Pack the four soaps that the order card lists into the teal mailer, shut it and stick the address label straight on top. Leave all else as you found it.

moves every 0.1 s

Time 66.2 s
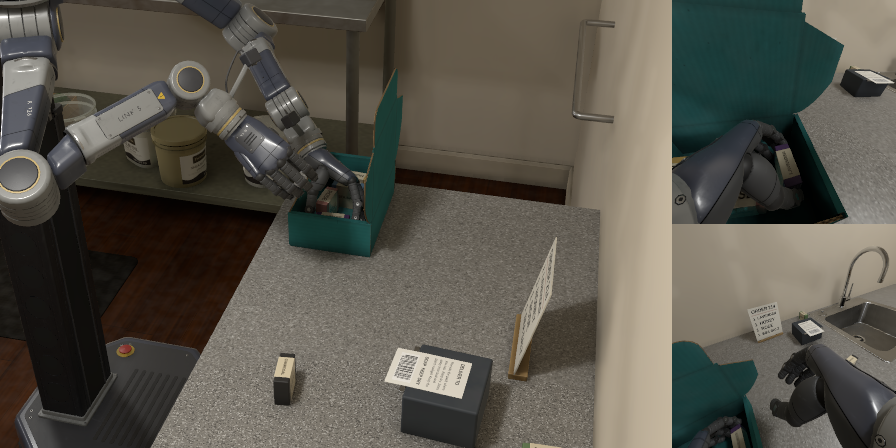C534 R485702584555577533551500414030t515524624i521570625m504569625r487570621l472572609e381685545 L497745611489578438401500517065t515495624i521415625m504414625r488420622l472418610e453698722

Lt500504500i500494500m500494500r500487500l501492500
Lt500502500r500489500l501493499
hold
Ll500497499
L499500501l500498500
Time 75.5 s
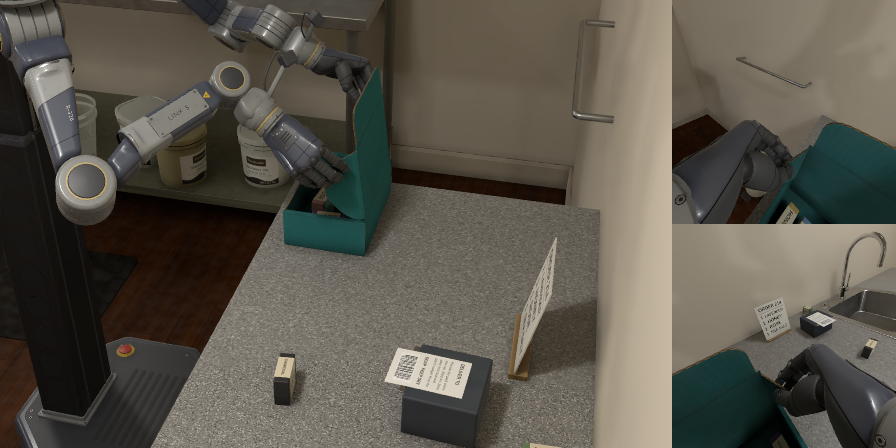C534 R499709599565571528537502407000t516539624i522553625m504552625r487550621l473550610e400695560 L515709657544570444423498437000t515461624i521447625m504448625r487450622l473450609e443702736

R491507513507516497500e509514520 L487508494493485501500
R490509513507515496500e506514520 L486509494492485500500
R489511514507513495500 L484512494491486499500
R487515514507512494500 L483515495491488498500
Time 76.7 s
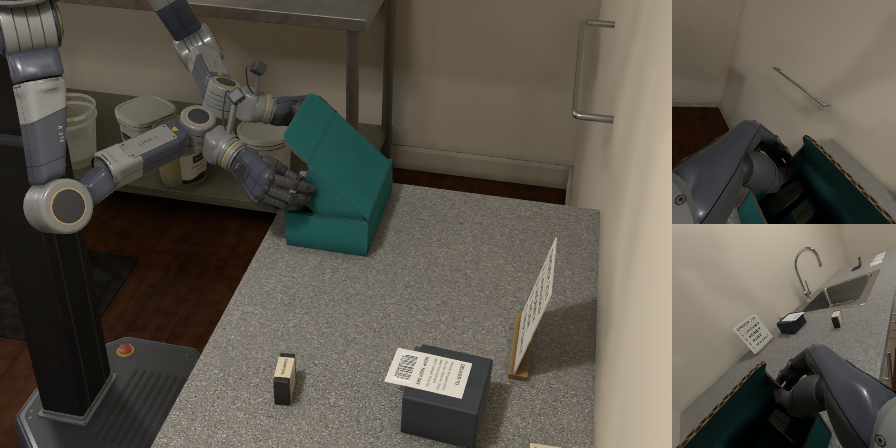C534 R486724606590542508511495401000t516539624i522554625m504552625r488549620l473550610e382713576 L499724658575543449442505419000t515461624i521446625m504448625r488452621l473450609e423714735

hold
Rr500502501
Rt500511497i499494498m500497499r500501501
Rt500504499i500498500m500499500
Rt500499500i500501500m500501500r500500499l500501500
Rt500498500i500502500m500502500r500501499l500503500
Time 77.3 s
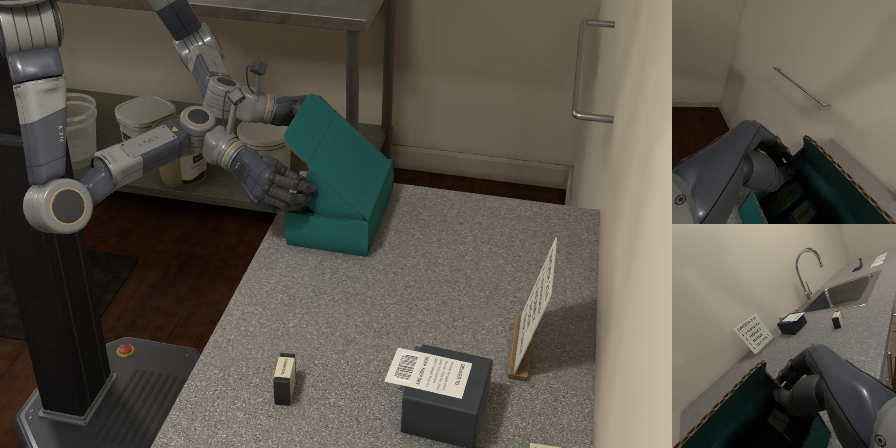C534 R486724606590543508511495401001t516539624i522556626m504553626r488550620l473550610e382713576 L499725658575543449442505419000t515461624i522446626m504448625r487452621l473450609e423714735

Rt500496499i500503499m500503499r500503500l500504500
Rt500495500i500503500m500504500r500505500l500505500
Rt499495500i500505499m500508499r500509501l500510500
Ri499504500m500506500r500509501l500508500 Li499509496r501500500
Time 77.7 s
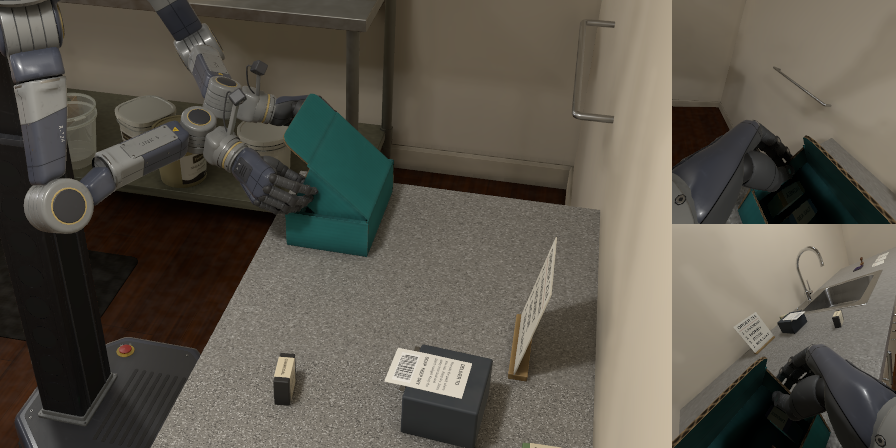C534 R486725606590544509512495401010t516534624i522560626m504559625r488555620l473556610e382713576 L499725658575543449442505419000t515461624i522446626m504448625r487452621l473450609e423714735

hold
Ri499500500l500504500
hold
hold
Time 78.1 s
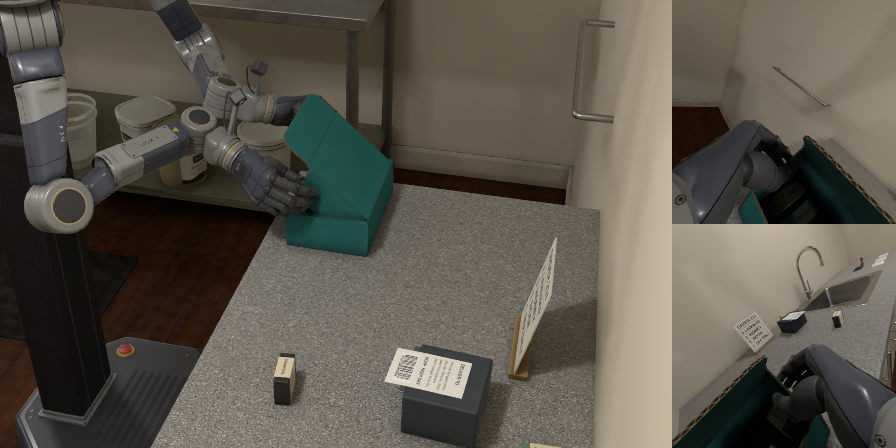C534 R486725606589544509512495401015t515532624i521562625m504562625r488562621l473564610e382713576 L500725658575543449442505419000t515461624i522446625m504448625r488452621l473450609e423714734

hold
Rr499501500
hold
Lm501503499r499499500
R497498500
R488492500
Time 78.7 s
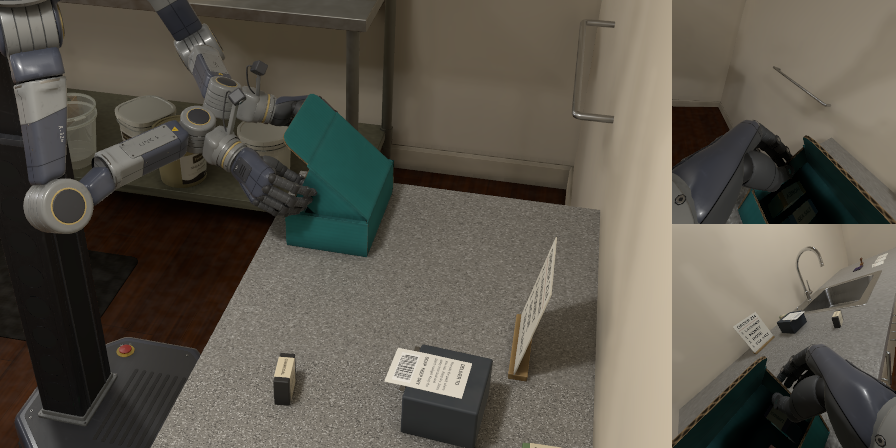C534 R485724606589544508512495401015t515532624i521562625m504562625r487563621l473564610e382713576 L500725658574543449442505419000t515461624i522446625m505448625r488451621l473450609e423714734

R480485498499499500500
R480484490495497500500
R485486482491495501500
R488488475488493502500 L499503499
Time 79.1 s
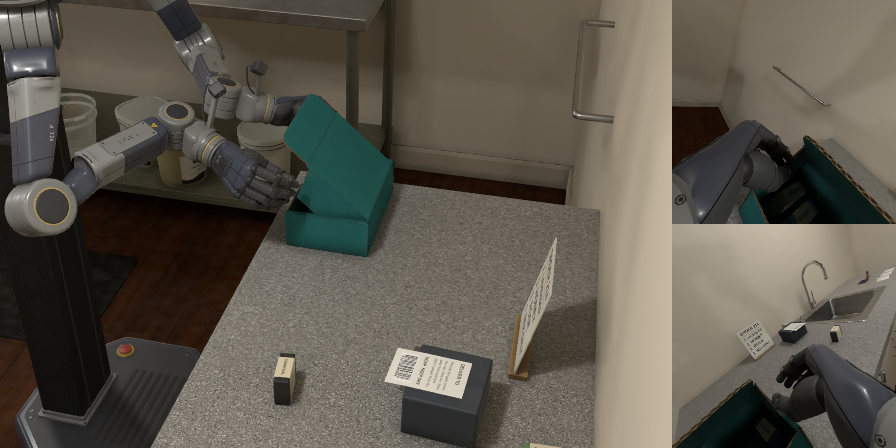C534 R477718601588546509518485403015t515532624i521562625m504562625r487563621l473564610e378708567 L499725658574543449442504419000t515461624i522446625m505448625r487451621l473450609e423714734

R491488473485492503500
R499484480484491503500e500470468
R507480489485491503500e508475477
R515476497485492502500e515481485
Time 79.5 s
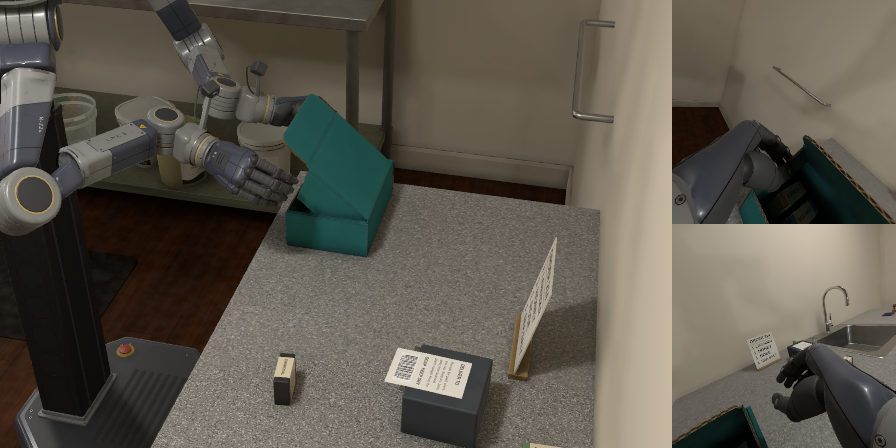C534 R478711593585552509531465412015t515532624i521562625m504562625r487563621l473564610e377696553 L499725658574543449442505419000t515461624i522446625m505448625r487451621l473450609e423714734

R519474504484492502500
R519475508484491502500
R517478511485491502500
R514481516485491502500
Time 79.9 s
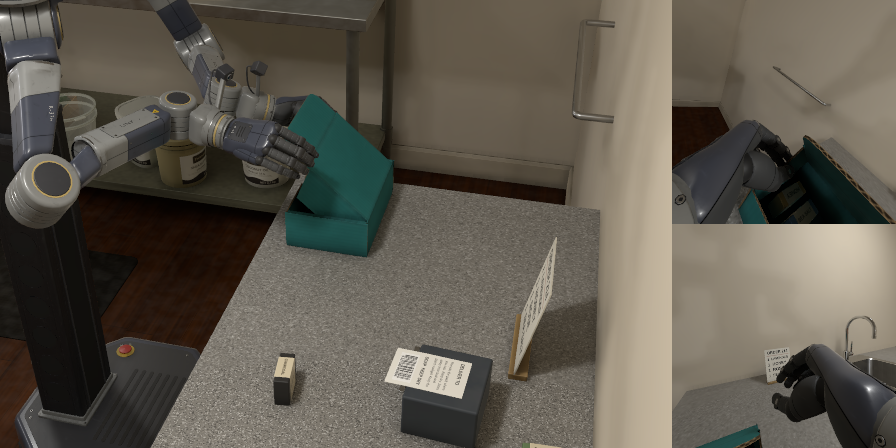C534 R487701597582557507544446428015t515532624i521562625m504562625r487563621l473564610e387689549 L499725658574543449442505419000t515461624i522446625m505448625r487451621l473450609e423714734

R511485521485492502500e528485498
R508489526485492502500e530486502
R505493531484491502500e529489506
R503495533484491502500e529492509
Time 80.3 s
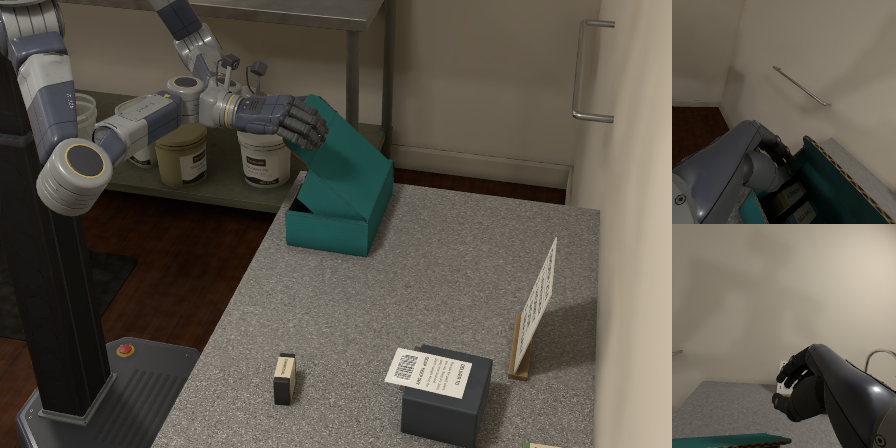C534 R490697609578562503555433450015t515532624i521562625m504562625r487563621l473564610e399683550 L499725658574543449442504419000t515461624i522446625m505448625r487451621l473450609e423714734

R502496534485492502500e530492511
R502496535485492502500e531491513
R503496535485491502500e530490515
R503496535485491502500e529489516
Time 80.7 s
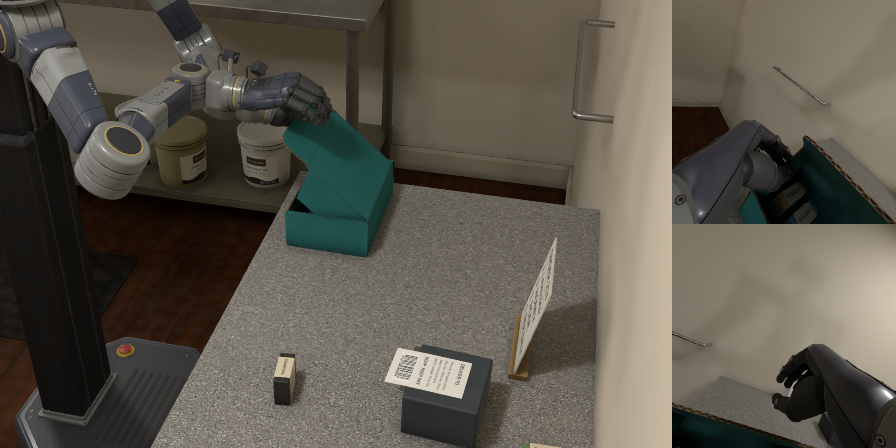C534 R492695624576565498563426474015t515532624i521562625m504562625r487563621l473564610e413679555 L499725658574543449442505419000t515461624i522446625m505448625r487451621l473450609e423714734

R501497534485491503500
R498500530487493502500
R494506524490494501500
R488512515495496501500
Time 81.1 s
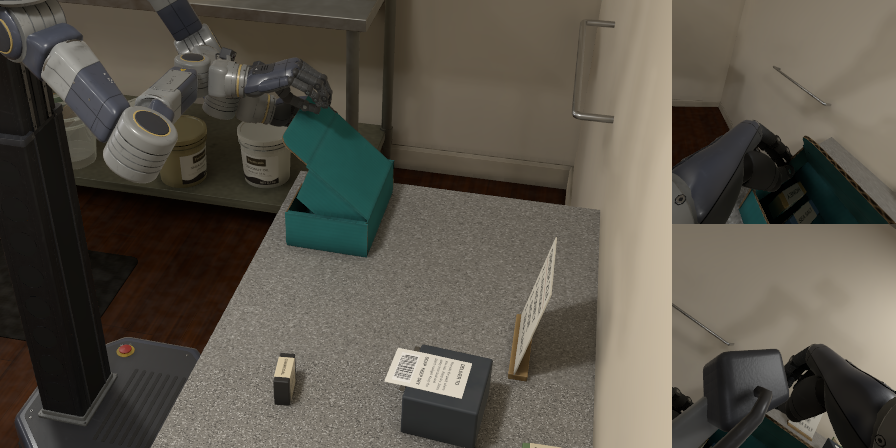C534 R491697636574567494567426494015t515532624i521562625m504562625r487563621l473564610e423676562 L499725658574543449442504419000t515461624i522446625m505448625r487451621l473450609e423714734

R485515507e501505505
R490510503500500500500e501503503
R496503501
Rt500498501
Rt500497501
hold
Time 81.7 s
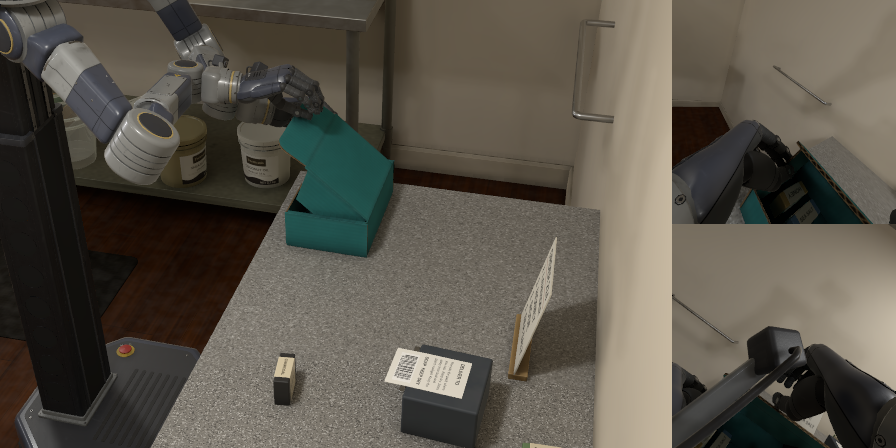C534 R487700637574567494567426495014t515533624i521562625m504562625r487563621l473564610e423678564 L499725658574544449442504419000t515461624i522446625m505448625r487451621l473450609e423714734

hold
Lt499492497i499504498m500501499
Rt500497500 Lt500499500i500501500m500501500
Lt500501500i500498500m500498500r500498500l500498500
Lt500502500i500497500m500497500r500497500l500497500
Lt500503500i500496500m500496500r500495500l500495500
Rt500498501 Lt500508499i500492500m500491500r500493499l499489500
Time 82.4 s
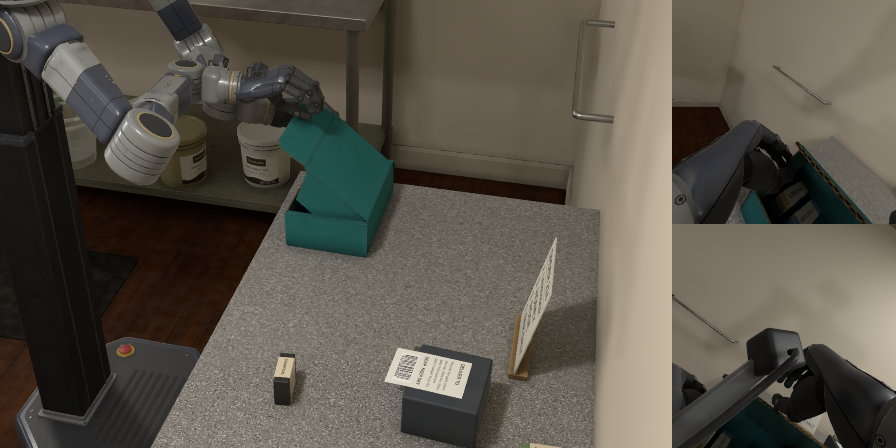C534 R488700637574567494567426495016t515531624i521562625m504562625r487563621l473564610e423678564 L499726658574544449441504419004t515464625i522444625m505446625r487448621l473448609e423714734

Lt500512500i500488500m500486500r500489500l500482500
hold
Rt500499500 Lr500489501l500490500
Lm499498500r500492501
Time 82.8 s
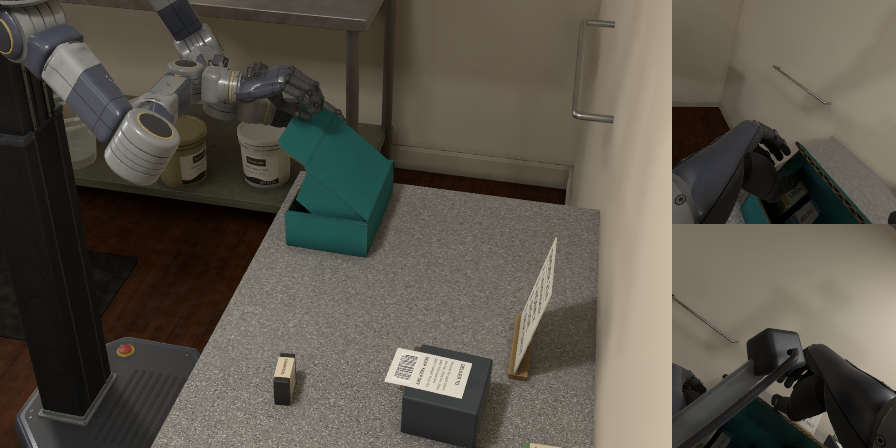C534 R488700637574567494567426495016t515531625i521562625m504562625r487563621l473564610e423678564 L499726658574544449441505419029t515475625i522432625m505432625r487436621l473430609e423714734

hold
Rt500499500
hold
Rt499500500
hold
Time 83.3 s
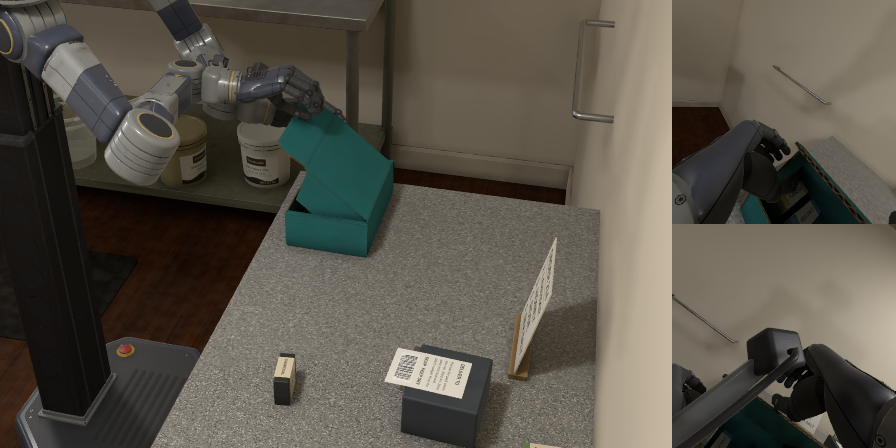C534 R487700637574567494567426495015t515532624i521562625m504562625r487563621l473564610e423678564 L499726658574544449441505419030t515476625i522431625m504431625r487430622l472428609e423714734

hold
Rt500499500
hold
L494495503
L486488507
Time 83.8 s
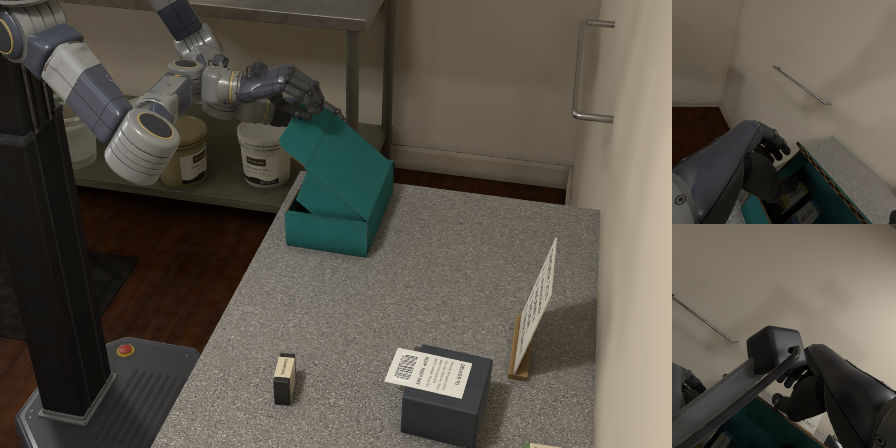C534 R488700637574567494567426495015t515532624i521562625m504562625r487563621l473564610e423678564 L499725658574544449441504419030t515476625i522431625m504431625r487430622l472428609e423714735

L485484513501502500500
L491484521504506500500
L499486528506511501500
L505488532507514502500
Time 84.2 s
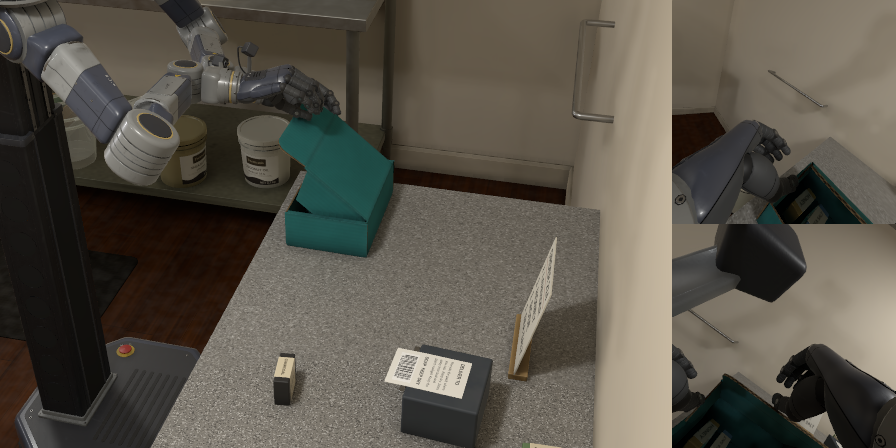C534 R487700637574567494567426495015t515532624i521562625m504562625r487563621l473564610e423678564 L495718667569547445434508425030t515476625i522431625m504431625r487430622l472428609e424706749

L512491525508515502500
L521494511508515502500e516464528
R494506501 L528496498508515502500e526468514
R486517503500501500500 L533498489508515502500e532470504
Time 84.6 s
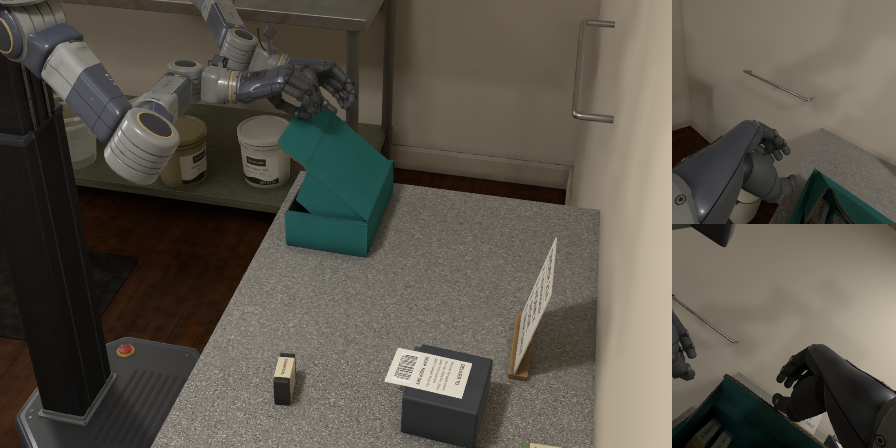C534 R487701638574567494567426495015t515532624i521562625m504562625r487563621l473564610e423678564 L503716672553557437418514444030t515476625i522431625m504431625r487430622l472428609e431690763

R480525504500502500500 L536498484508515502500e536469498
R479529505 L536498483508515502500e538466494
R481530505 L534497482508515502500e538462491
R484531504 L533496480508515502500e538460485
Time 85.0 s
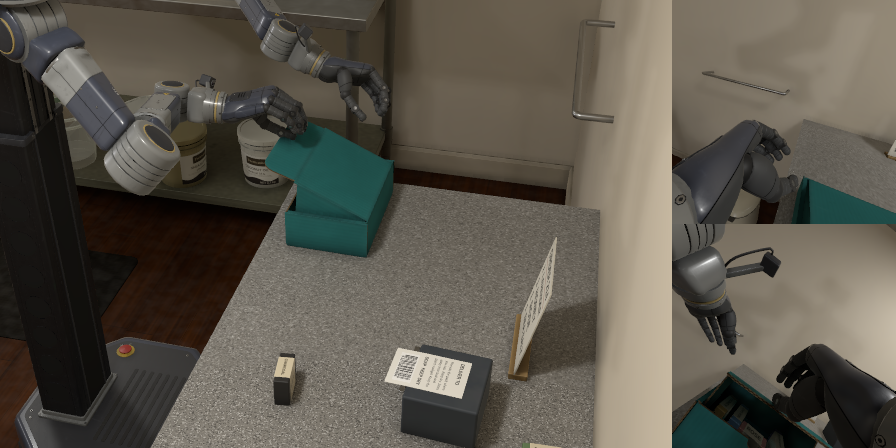C534 R480712640574567493567426494015t515532624i521562625m504562625r487563621l473564610e421686568 L517716666538565434408516464030t515476625i522431625m504431625r487430622l472428609e447675761

R488531503t501498501 L531495477508515501500e538457478
R490529502 L529495473509515501500
R493521501 L521500467508513501500
R497509500t500497501 L509507459506510501500
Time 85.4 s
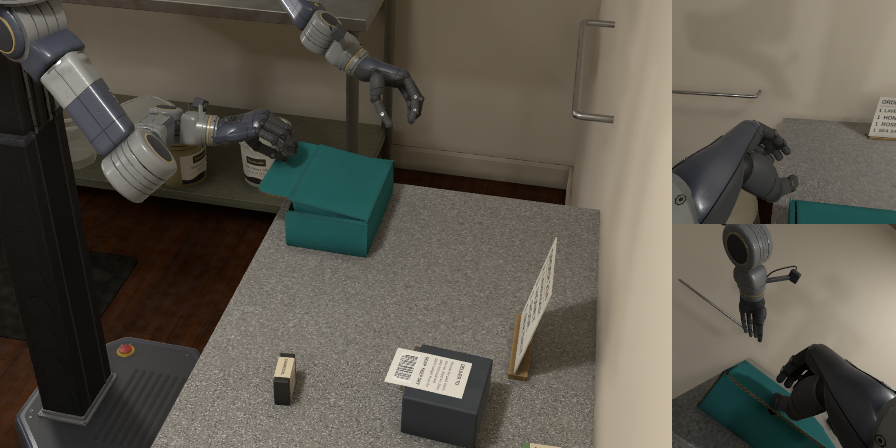C534 R475726641574567493567426494014t515533625i521562625m504562625r487563621l473564610e419691571 L531715653519575436402517491030t515476625i522431625m504431625r487430622l472428609e462657749

L496515457504506501500e519503462
R498500499 L486520460e511519468
Rt500497500 L483522468e504526477
L487520478e501524482
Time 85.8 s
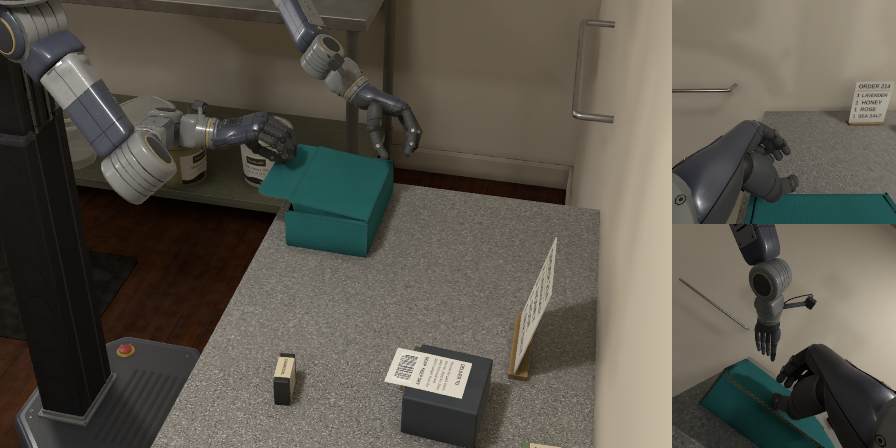C534 R475726641574567493567426494014t516533625i521562625m504562625r487563621l473564610e419691571 L527724635515577438401516497030t515476625i522431625m504431625r487430622l472428609e468663735

L492518488e499519488
Rt499496500 L496517495
L498513499
L499506500500501500500
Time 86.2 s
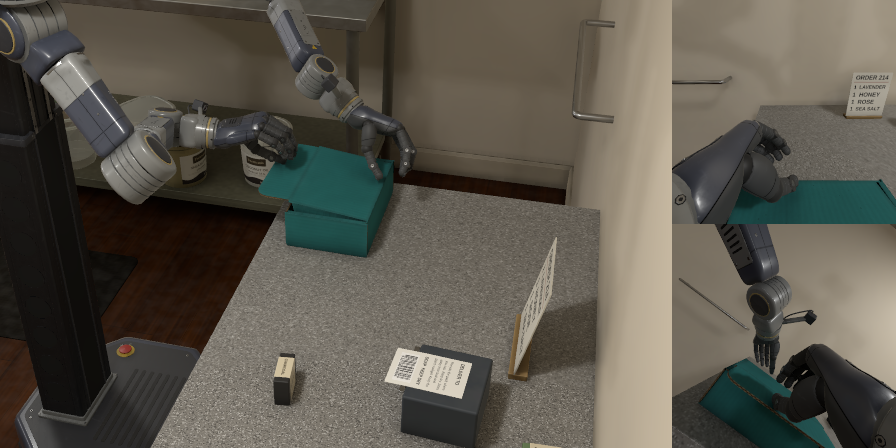C534 R475726641574567493567426494015t515532624i521562625m504562625r487563621l473564610e419691571 L525731632515577438401516496030t515476625i522431625m504431625r487430622l472428609e467670732

Rt499497501
hold
hold
L499500500
Rt499498501 L499503500
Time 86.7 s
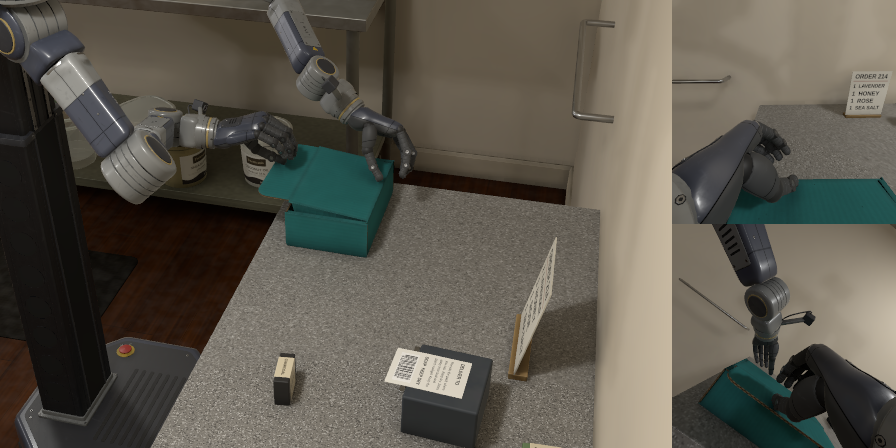C534 R475726641574567493567426494016t515531624i521562625m504562625r487563621l473564610e419691571 L525732632514577438401516497030t515476625i522431625m504431625r487430622l472428609e467670732

L499506500
L498507500
R500500500 L499508500t498501500
L500508500t496503500
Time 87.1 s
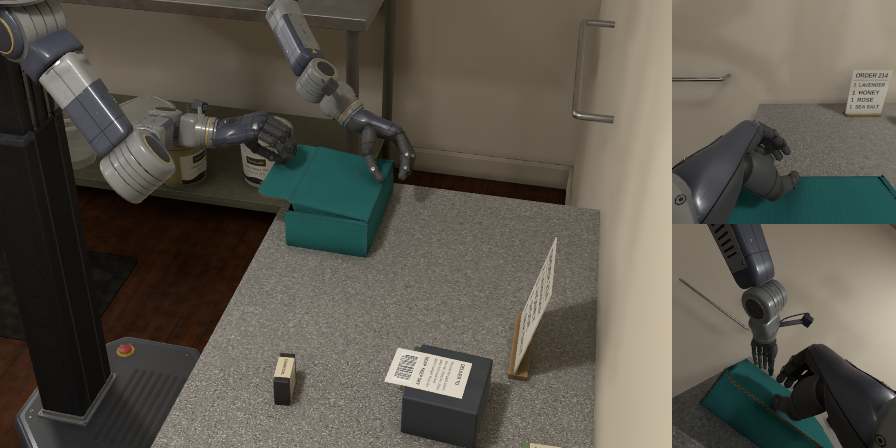C534 R474726641574567493567426494016t514531625i521562625m504562625r487563621l473564610e419691571 L525733632514577438401516497027t520473624i522431625m504431625r487430622l472428609e466672732

Rt500498500 L499508499t494504500
L500509499t492504500
L500509499t491505501
Rt500499500 Lt489506501
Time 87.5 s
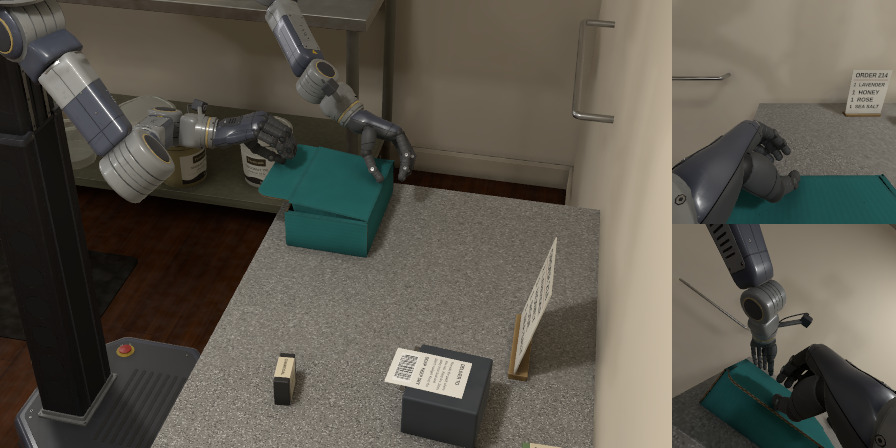C534 R474726641574567493567426494016t514531625i521562625m504562625r487563621l473564610e419691571 L525733632514577437401516497026t521473623i522431625m504431625r487430622l472428609e466672732

L500509498t488506501
Lt487507501
Rt501499500 Lt486507501
L500510499t485508501
Lt484508501
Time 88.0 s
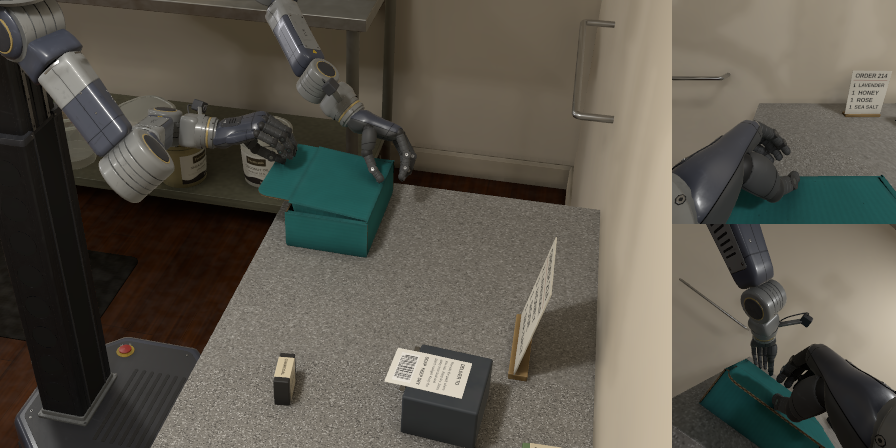C534 R474726641574567493567426494016t515531624i521562625m504562625r487563621l473564610e419691571 L525733632514576437401516497027t520473624i522431625m504431625r487430622l472428609e466672732

R499504499500500499500t501502500i500499500r500499500l500499500 Lt484508501
R496513499500500497500t501507498i500497499m500498499 Lt483509501
R495519500500500497500t501513496i500494498m500497499 L499511499t482509500
R497521500500500498500t501512496i500493498m500496499 L499510499t481510500
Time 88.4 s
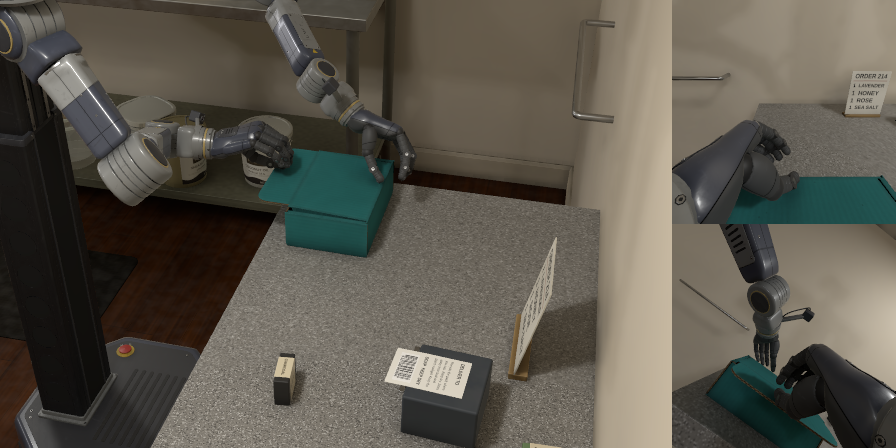C534 R473732641576564493564423494002t516542621i521558624m504560624r487562621l473563610e418693572 L525733632514576437401515497027t518473624i522431625m504431625r487430622l472428609e466672732

R499520499500500498500e499506507
R499519499i500498500e499506507 Lt481511499
R498518499t498485505i500504502m500502501e498506506 Lt481511499
R497517499t498480506 Lt481511499
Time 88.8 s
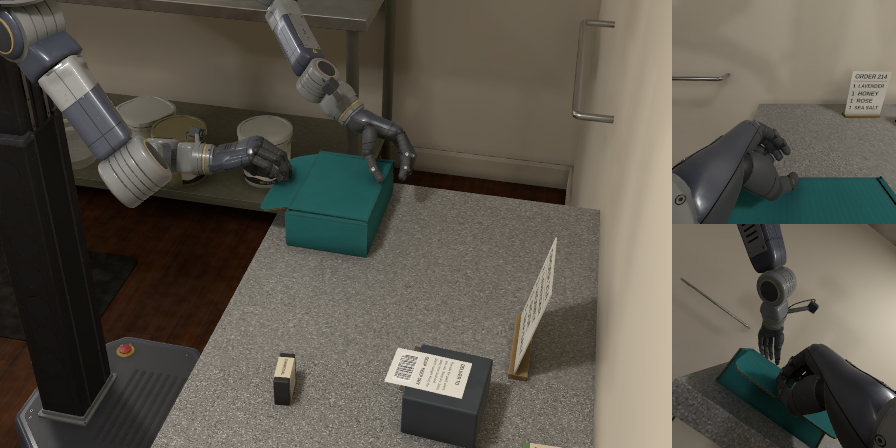C534 R472739641578563493562422494000t517548619i521560625m504559625r487562621l473563610e417696575 L525733632514576437401516497027t517474624i522431625m504431625r487430622l472428609e466672732

R496517499t497476507m500502501 Lt480512499
R496516499t497476506
R497512499t498480504 L499510501t480512498
Rt500497501 Lt480513498
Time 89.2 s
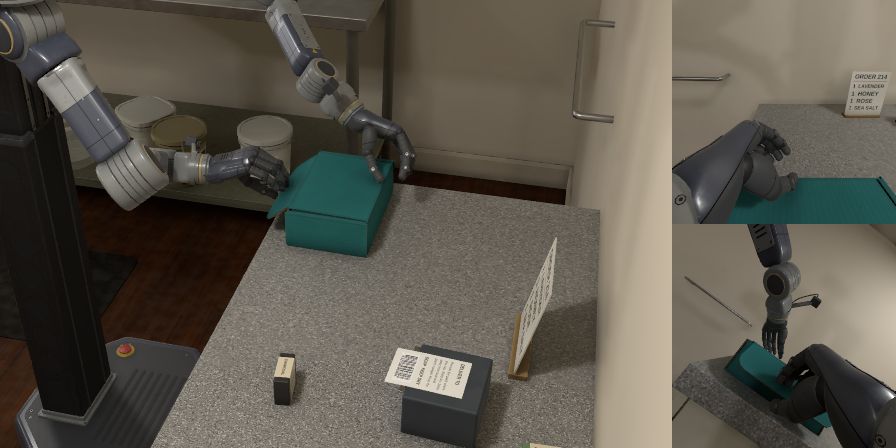C534 R470744641578562493562422494025t514522626i521560626m504564626r487562621l473563610e415698576 L525733632514576437401516497027t516474624i522431625m504431625r487430622l472428609e466672732

Rt501508499 Lt480513498
Rt501510498m500495499 Lt480513498
Lt480513498
R503500500t500503499m500494499
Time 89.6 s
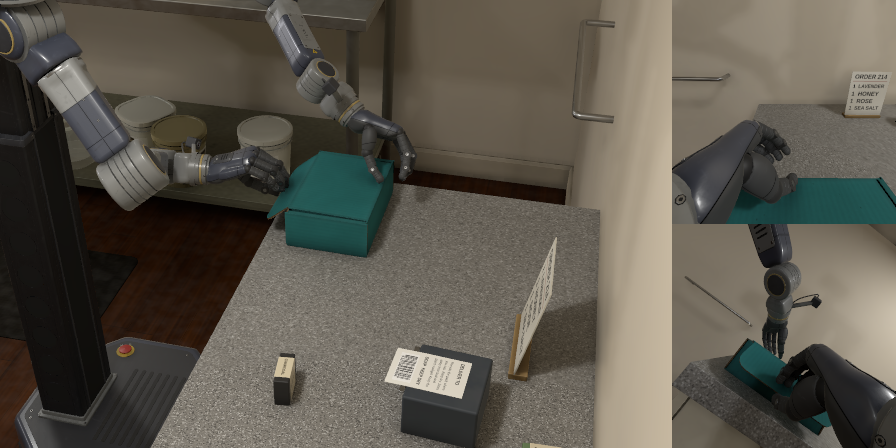C534 R470744641578562493562422494015t515532625i521560626m504564626r487562621l473563610e415699576 L525733631514576437401516497028t516474624i522431625m504431625r487430622l472428609e466672732

R504496500500501504500 Lt479514499
R505493500500500505500m500495499
R505491501501500504500
R505488500 Lt480515498
